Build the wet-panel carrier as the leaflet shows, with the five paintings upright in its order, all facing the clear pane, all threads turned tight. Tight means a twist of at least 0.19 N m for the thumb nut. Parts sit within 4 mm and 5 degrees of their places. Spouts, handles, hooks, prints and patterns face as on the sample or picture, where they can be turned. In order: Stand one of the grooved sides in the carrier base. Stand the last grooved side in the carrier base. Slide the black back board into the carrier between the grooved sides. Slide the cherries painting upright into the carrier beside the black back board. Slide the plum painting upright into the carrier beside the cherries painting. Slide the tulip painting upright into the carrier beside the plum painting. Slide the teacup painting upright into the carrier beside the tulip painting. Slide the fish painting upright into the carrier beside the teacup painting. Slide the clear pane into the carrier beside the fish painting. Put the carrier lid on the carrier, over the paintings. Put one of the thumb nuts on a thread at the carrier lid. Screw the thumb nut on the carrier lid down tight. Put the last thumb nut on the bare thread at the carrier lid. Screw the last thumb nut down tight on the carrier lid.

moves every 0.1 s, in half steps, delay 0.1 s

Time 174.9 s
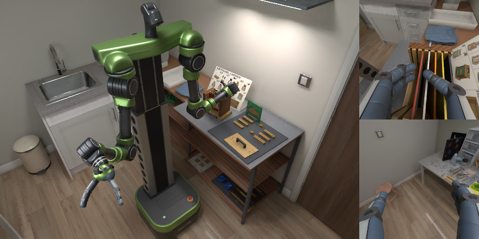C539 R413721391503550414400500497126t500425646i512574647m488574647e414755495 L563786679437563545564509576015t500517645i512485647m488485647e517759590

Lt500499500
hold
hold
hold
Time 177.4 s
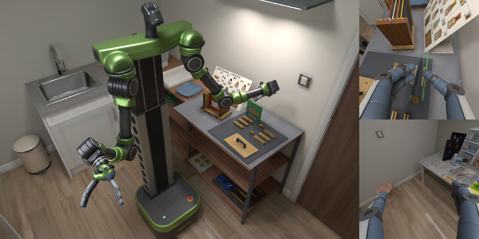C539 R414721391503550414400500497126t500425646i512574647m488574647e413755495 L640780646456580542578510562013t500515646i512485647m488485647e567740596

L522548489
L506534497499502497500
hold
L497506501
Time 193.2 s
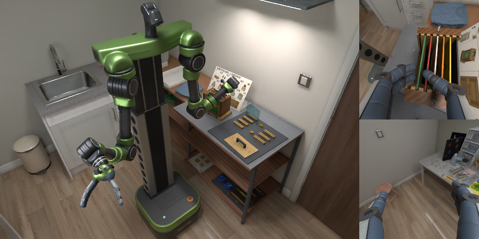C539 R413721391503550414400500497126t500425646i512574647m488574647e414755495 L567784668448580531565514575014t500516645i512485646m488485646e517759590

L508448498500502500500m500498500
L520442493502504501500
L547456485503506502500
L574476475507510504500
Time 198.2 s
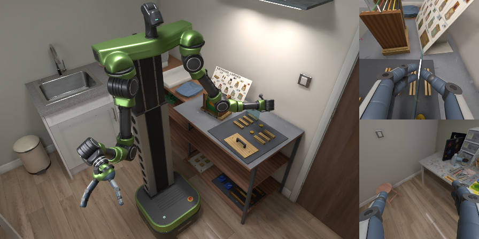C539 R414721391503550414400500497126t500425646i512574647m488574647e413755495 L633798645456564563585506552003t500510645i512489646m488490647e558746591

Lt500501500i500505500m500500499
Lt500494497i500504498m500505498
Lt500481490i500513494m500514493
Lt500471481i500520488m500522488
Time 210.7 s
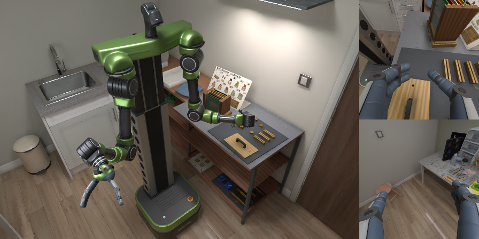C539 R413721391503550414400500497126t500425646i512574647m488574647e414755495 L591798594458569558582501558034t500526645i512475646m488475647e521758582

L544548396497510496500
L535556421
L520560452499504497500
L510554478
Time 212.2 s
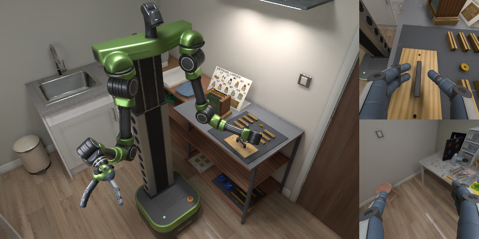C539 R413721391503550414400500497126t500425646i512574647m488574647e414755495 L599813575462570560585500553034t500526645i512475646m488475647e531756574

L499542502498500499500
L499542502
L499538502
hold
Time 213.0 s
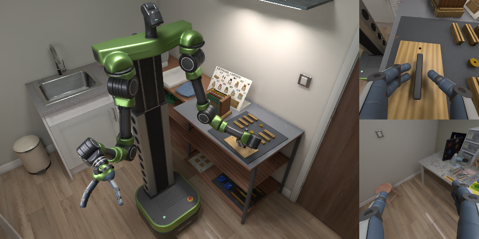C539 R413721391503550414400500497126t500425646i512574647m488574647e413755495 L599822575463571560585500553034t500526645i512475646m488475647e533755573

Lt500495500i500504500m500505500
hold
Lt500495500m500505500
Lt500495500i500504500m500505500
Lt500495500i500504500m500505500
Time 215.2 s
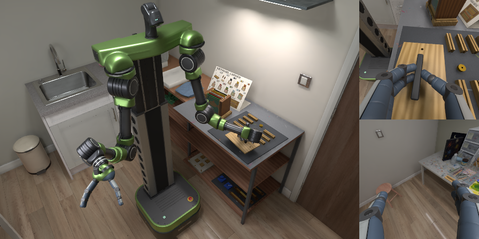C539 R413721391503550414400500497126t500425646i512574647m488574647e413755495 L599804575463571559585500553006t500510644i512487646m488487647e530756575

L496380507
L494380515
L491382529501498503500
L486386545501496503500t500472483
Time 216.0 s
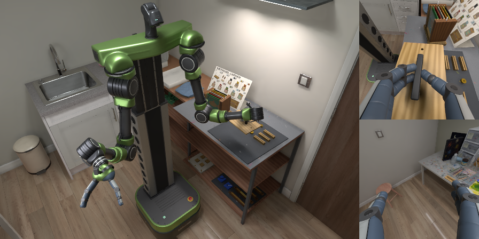C539 R413721391503550414400500497126t500425646i512574647m488574647e413755495 L596771585460571558583501555006t500510644i512487646m488487647e529757577

L459464626500488504500
L458478632500488504500
L458486637500488504500
L458490637498488503500
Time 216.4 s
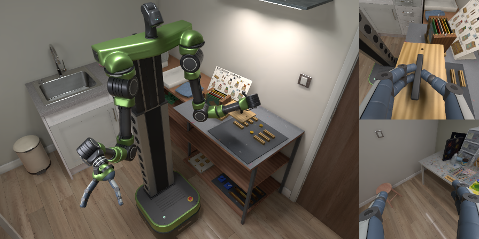C539 R413721391503550414400500497126t500425646i512574647m488574647e413755495 L589763607454571553579504561006t500510644i512487646m488487647e523758584

L458492637498488503500t500473484i500525487m500528485
L455492638498488503500
L457492639498488503500
L457492639498488503500
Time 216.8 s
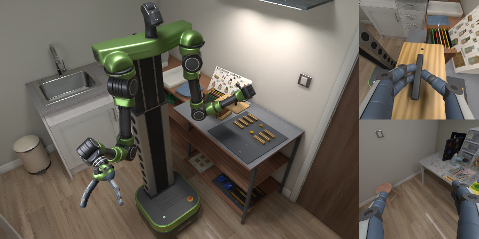C539 R413721391503550414400500497126t500425646i512574647m488574647e414755495 L583762628449571549574507567006t500510644i512487646m488487647e520758587

L457494639498488503500
L457492639498488503500
L457494639498488503500
L458492637498488503500
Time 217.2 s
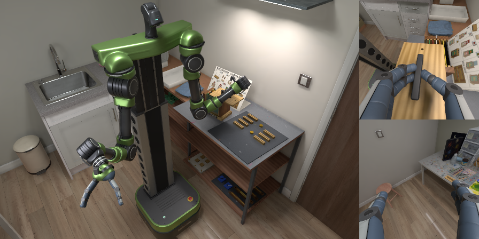C539 R414721391503550414400500497126t500425646i512574647m488574647e414755495 L576761650444571544569510572006t500510644i512487646m488487647e522758590

L458494637498488503500
L460494633498488503500
L464502617498490503500
L473518593499492502500
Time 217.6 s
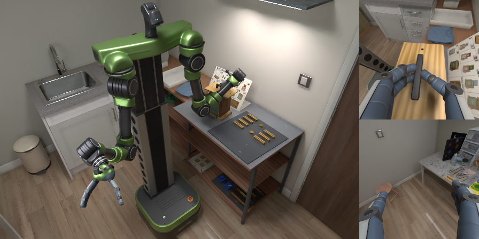C539 R414721391503550414400500497126t500425646i512574647m488574647e414755495 L569760672440570538563513576006t500510644i512487646m488487647e527757597

L481532563
L490540534
L494534515
L498522503t500473485i500525486
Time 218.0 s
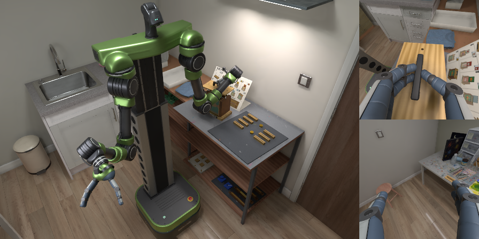C539 R414721391503550413400500497126t500425646i512574647m488574647e414755495 L566764682438570536561514578006t500510644i512487646m488487647e527756599

L497510501500500500500
hold
L499500502
hold
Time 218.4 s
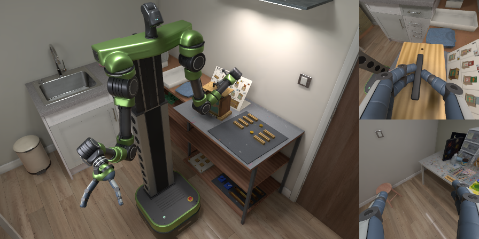C539 R414721391503550414400500497126t500425646i512574647m488574647e414755495 L566767682438570536561514578006t500511644i512487646m488487647e527757598

hold
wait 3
L497510501503504499500
L497522501504508497500
L497532501505512498500
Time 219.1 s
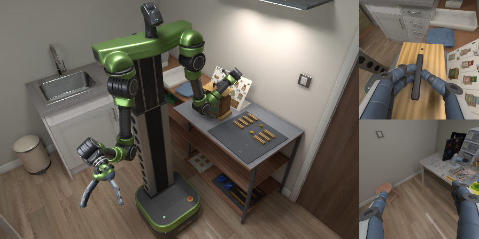C539 R414721391503550414400500497126t500425646i512574647m488574647e414755495 L566768682439569538562513577006t500511644i512487646m488487647e526757598

L497532501505512498500
L497524501
L497512501t500474486i500525486m500529484
hold
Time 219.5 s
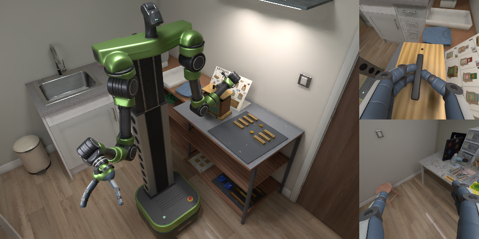C539 R413721391503550414400500497126t500425646i512574647m488574647e414755495 L566772682441569543566510574006t500511644i512487646m488487647e522758595

hold
hold
hold
hold
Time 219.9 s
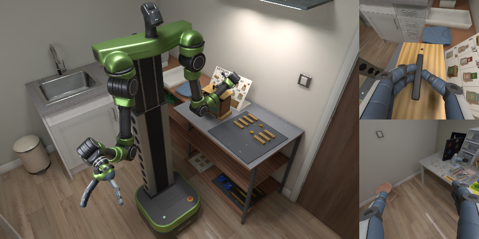C539 R414721391503550414400500497126t500425646i512574647m488574647e414755495 L566772682441569543566510574006t500511644i512488645m488488647e522758595

hold
L497504501501502498500
L497510501501504498500i500522488
L497514501
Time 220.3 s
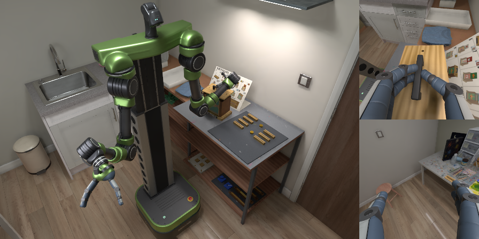C539 R414721391503550414400500497126t500425646i512574647m488574647e414755495 L566773682442569543567510574005t500511644i512489645m488488646e522758595

L499514502
L499514502
L499514502
hold
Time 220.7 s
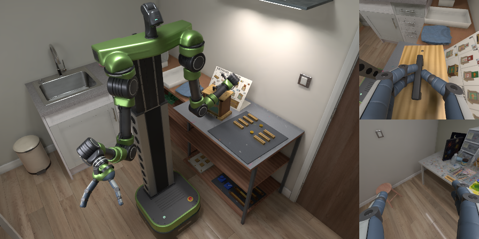C539 R413721391503550414400500497126t500425646i512574647m488574647e414755495 L566775682442569544567510573005t500511644i512489645m488488646e521758594

hold
hold
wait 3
L500494500
L500484500
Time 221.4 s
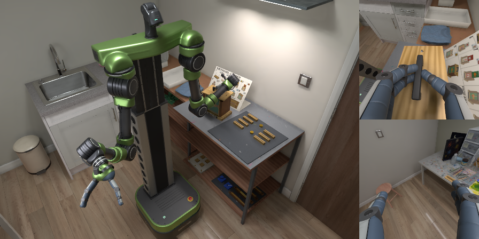C539 R413721391503550414400500497126t500425646i512574647m488574647e414755495 L566776682442569544568510573005t500511644i512489644m488488646e521758594

L500474500
L500468500
hold
hold
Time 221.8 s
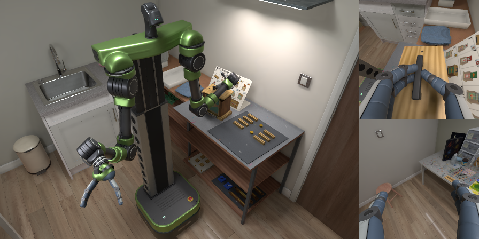C539 R414721391503550413400500497126t500425646i512574647m488574647e414755495 L566772682443569544568510573005t500511644i512489645m488488646e521758594

L500492500i500521489m500529483
L499496502
hold
hold
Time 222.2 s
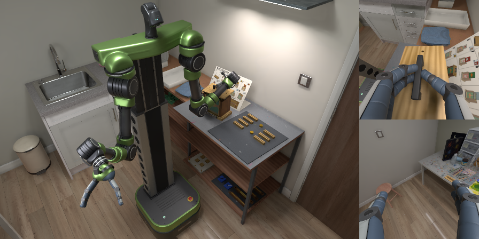C539 R414721391503550414400500497126t500425646i512574647m488574647e414755495 L566771682443569544568510573005t500511644i512489644m488488646e522758594

hold
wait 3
L500504500499500506500
L500508500497502514500
L502512501497502521500
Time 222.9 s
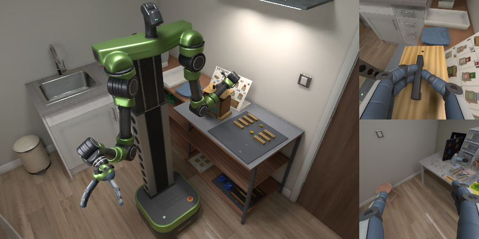C539 R414721391503550414400500497126t500425646i512574647m488574647e414755495 L566772682441568544567512573005t500511644i512489644m488488646e522758595

L502514501497502521500
L502514501498500515500
L500516500
L499516502500500504500
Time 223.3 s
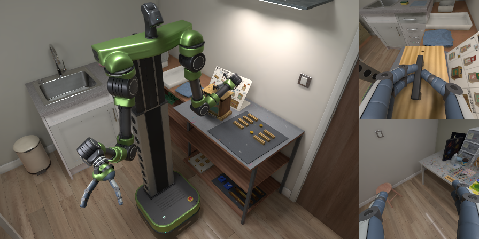C539 R414721391503550414400500497126t500425646i512574647m488574647e414755495 L566774682435562544566519572005t500511644i512489644m488488646e524757596

L497514501
L497510501
hold
Li500521490m500530482
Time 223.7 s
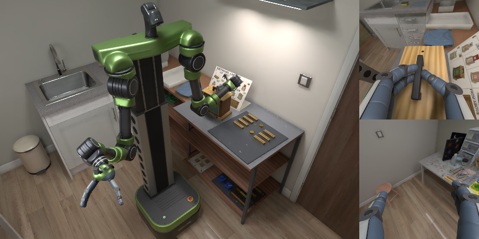C539 R414721391503550414400500497126t500425646i512574647m488574647e414755495 L566776682434561544566520572005t500511644i512489644m488488646e524757595

hold
hold
hold
hold
hold
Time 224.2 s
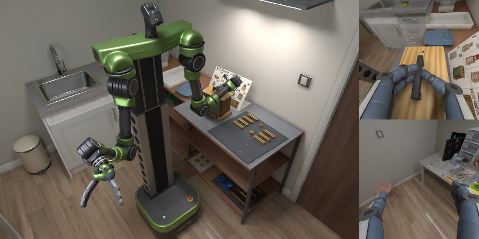C539 R414721391503550414400500497126t500425646i512574647m488574647e414755495 L566776682434561544566520572005t500511644i512489645m488488646e523758595

L500504500
L500508500
L500512500
L500512500501500503500
L499512502
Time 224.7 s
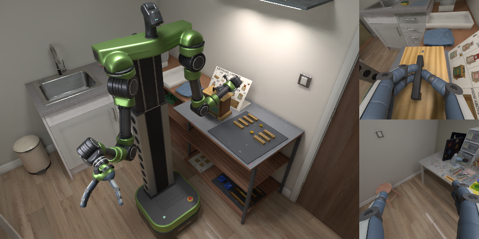C539 R414721391503550414400500497126t500425646i512574647m488574647e414755495 L566778682434561544566520572005t500511644i512489645m488488646e523758595

L499510502
L499508502
hold
hold
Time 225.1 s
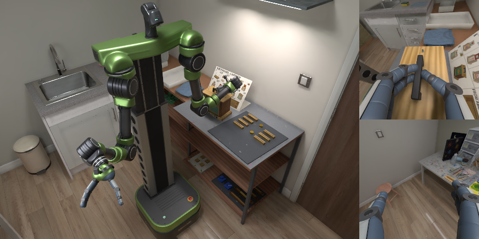C539 R413721391503550414400500497126t500425646i512574647m488574647e414755495 L566779682433560544566520572005t500511644i512489645m488488646e523757595

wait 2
Lt500486494i500511495m500516492
Lt500501500i500501500m500501500
Lt500502500i500499500m500499500
Lt500503500i500497500m500498500
Lt500503500i500496500m500497500
Lt500508500i500490501m500492499
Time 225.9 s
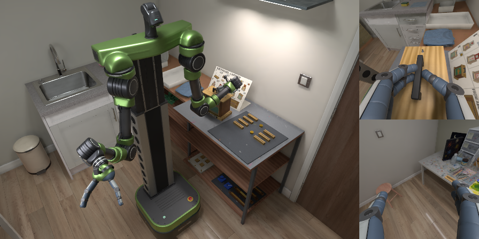C539 R413721391503550414400500497126t500425646i512574647m488574647e414755495 L566779682433560544566520572010t500514645i512488645m488485647e523758595

Lt500509501i500487502m500491500
Li500486502m500494500
Li500494501
Lt500502500i500500501
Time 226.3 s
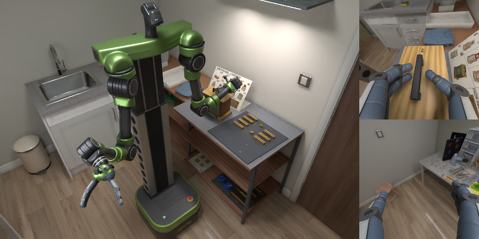C539 R414721391503550414400500497126t500425646i512574647m488574647e414755495 L566779682433560544566520572029t500523646i512475646m488478647e523758595

L497490501i500503500
L497474501
L499458502
L499450502
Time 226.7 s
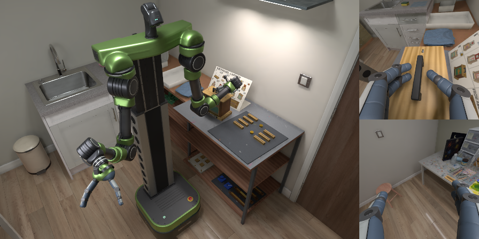C539 R414721391503550414400500497126t500425646i512574647m488574647e414755495 L566777682433560544566520572030t500524645i512477647m488478647e524757595

L499456502
L499472502
hold
hold
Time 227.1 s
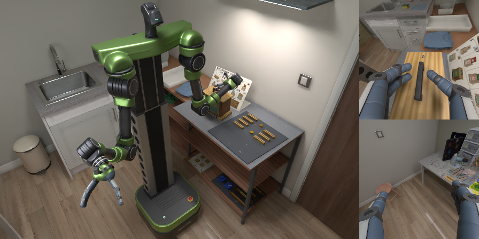C539 R414721391503550414400500497126t500425646i512574647m488574647e414755495 L566771682433560544566520572030t500524645i512477646m488478647e525757596

hold
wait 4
L499482502t500505500i500495500m500495500
L499462502
L500438504504502505500i500496500
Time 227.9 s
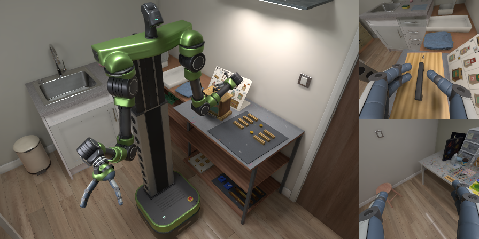C539 R414721391503550414400500497126t500425646i512574647m488574647e414755495 L566769682433560544566520572034t500526646i512475646m488475647e525757597

L500428509509506509500
L500434516517510519500
L501444523522516526500
L503456527527518533500
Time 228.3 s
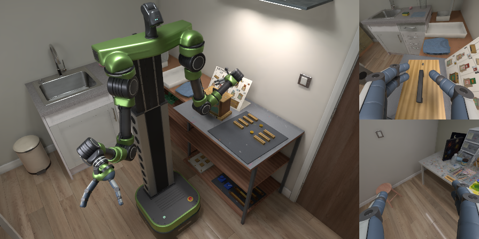C539 R414721391503550414400500497126t500425646i512574647m488574647e414755495 L567759684432554549567520571039t500529646i512472647m488473647e527757597

L504462530528520536500
L505464528530520537500
L506464526531522535500
L510464524530522537500
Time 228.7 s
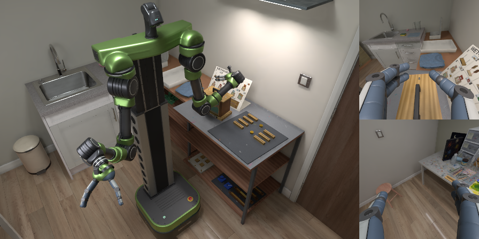C539 R414721391503550414400500497126t500425646i512574647m488574647e414755495 L567752688429531564571523567039t500529646i512472647m488473647e525757596

L513462521530522537500
L519460515528520536500
L524460511527520538500
L531460506527520538500
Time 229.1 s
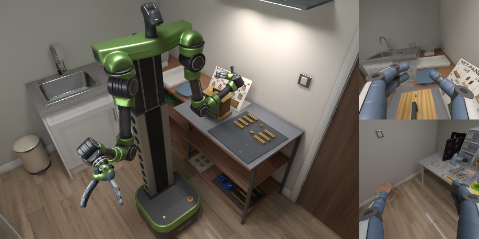C539 R413721391503550414400500497126t500425646i512574647m488574647e414755495 L570745692434506575573527563039t500529646i512472647m488473647e523758594

L536460502527522538500
L540462497527522538500
L542462494527522538500
L546464491526520540500
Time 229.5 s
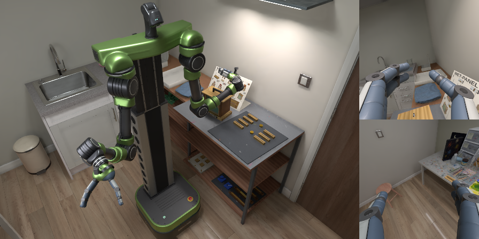C539 R414721391503550414400500497126t500425646i512574647m488574647e414755495 L576738692445481581574533558039t500529646i512472647m488473647e521758592

L548466488526520540500
L553468484526520540500
L556470481527520538500
L559474476527520538500
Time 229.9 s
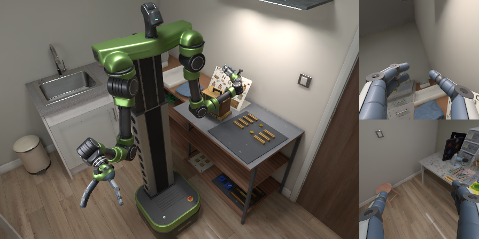C539 R414721391503550414400500497126t500425646i512574647m488574647e414755495 L585732690460459582572541556039t500529646i512472647m488473647e520758591

L563476473526520540500
L565480470526520540500
L564482467524520539500
L566486464526520540500
